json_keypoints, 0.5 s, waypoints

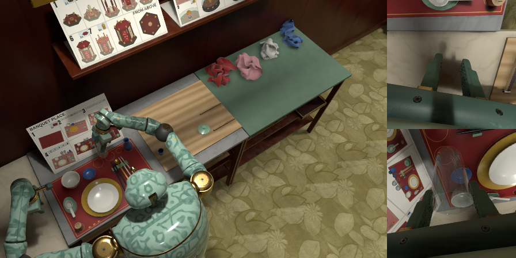R 614 27 180, 1 35 -94, -100 -1 -1, 55. L 472 391 194, -1 0 -100, -96 26 1, 29. Base. Camera -292 161 1627, 41 -34 -84, -60 -80 3
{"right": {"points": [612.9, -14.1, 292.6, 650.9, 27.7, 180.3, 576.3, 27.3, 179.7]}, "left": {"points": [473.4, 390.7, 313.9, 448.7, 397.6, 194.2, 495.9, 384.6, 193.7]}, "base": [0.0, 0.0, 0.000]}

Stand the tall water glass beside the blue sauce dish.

{"right": {"points": [621.4, 27.6, 236.2, 657.3, 67.5, 124.4, 594.6, 71.7, 123.4]}, "left": {"points": [473.1, 390.5, 314.1, 448.4, 397.3, 194.3, 495.6, 384.4, 193.9]}, "base": [0.0, 0.2, 0.000]}
